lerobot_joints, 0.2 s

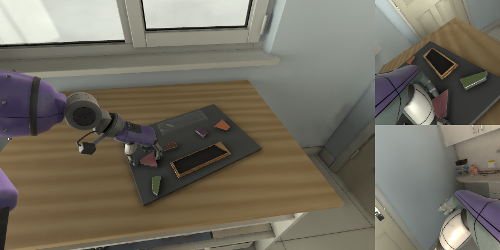R joints 61 130 12 138 -94 104 -15, 353 -408 436, 74 -30 -60, -38 -92 0, 96, tips 15 -12 123, 21 106 124, 4 106 125, -13 107 122. L joints 89 100 -84 125 90 -27 -18, 378 333 23, 1 -1 -100, -80 60 -1, 32, tips 15 -13 125, 15 -78 126, 6 -44 75, -10 -40 67. Torso joints 325. Base. Head 35 42. Camera 182 48 452, 61 43 -67, 58 -82 0
{"right_j1.pos": 60.7, "right_j2.pos": 129.9, "right_j3.pos": 12.3, "right_j4.pos": 138.0, "right_j5.pos": -94.3, "right_j6.pos": 104.3, "right_j7.pos": -14.6, "right_grip.pos": 100, "right_thumb_x.pos": 14.9, "right_thumb_y.pos": -12.0, "right_thumb_z.pos": 123.1, "right_index_x.pos": 21.1, "right_index_y.pos": 105.6, "right_index_z.pos": 124.2, "right_middle_x.pos": 3.9, "right_middle_y.pos": 106.3, "right_middle_z.pos": 125.3, "right_ring_x.pos": -12.6, "right_ring_y.pos": 106.7, "right_ring_z.pos": 121.6, "left_j1.pos": 89.0, "left_j2.pos": 100.4, "left_j3.pos": -83.9, "left_j4.pos": 125.3, "left_j5.pos": 90.3, "left_j6.pos": -27.4, "left_j7.pos": -17.9, "left_grip.pos": 34, "left_thumb_x.pos": 15.4, "left_thumb_y.pos": -13.4, "left_thumb_z.pos": 124.8, "left_index_x.pos": 15.1, "left_index_y.pos": -77.9, "left_index_z.pos": 125.7, "left_middle_x.pos": 6.2, "left_middle_y.pos": -43.6, "left_middle_z.pos": 74.7, "left_ring_x.pos": -9.9, "left_ring_y.pos": -40.1, "left_ring_z.pos": 66.6, "t1.pos": 325.0, "forward.pos": 0.0, "left.pos": 0.0, "turn_left.pos": 0.0, "pan.pos": 35.2, "tilt.pos": 42.1}

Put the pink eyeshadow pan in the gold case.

{"right_j1.pos": 60.7, "right_j2.pos": 129.9, "right_j3.pos": 12.4, "right_j4.pos": 138.0, "right_j5.pos": -94.3, "right_j6.pos": 104.3, "right_j7.pos": -14.6, "right_grip.pos": 100, "right_thumb_x.pos": 14.9, "right_thumb_y.pos": -12.0, "right_thumb_z.pos": 123.1, "right_index_x.pos": 21.1, "right_index_y.pos": 105.6, "right_index_z.pos": 124.3, "right_middle_x.pos": 3.9, "right_middle_y.pos": 106.3, "right_middle_z.pos": 125.3, "right_ring_x.pos": -12.6, "right_ring_y.pos": 106.7, "right_ring_z.pos": 121.6, "left_j1.pos": 89.0, "left_j2.pos": 100.4, "left_j3.pos": -84.1, "left_j4.pos": 125.2, "left_j5.pos": 90.4, "left_j6.pos": -26.9, "left_j7.pos": -18.1, "left_grip.pos": 16, "left_thumb_x.pos": 15.3, "left_thumb_y.pos": -17.2, "left_thumb_z.pos": 124.7, "left_index_x.pos": 15.1, "left_index_y.pos": -71.8, "left_index_z.pos": 125.7, "left_middle_x.pos": 6.2, "left_middle_y.pos": -43.7, "left_middle_z.pos": 74.8, "left_ring_x.pos": -9.9, "left_ring_y.pos": -39.4, "left_ring_z.pos": 66.0, "t1.pos": 325.0, "forward.pos": 0.0, "left.pos": 0.0, "turn_left.pos": 0.0, "pan.pos": 35.2, "tilt.pos": 42.1}
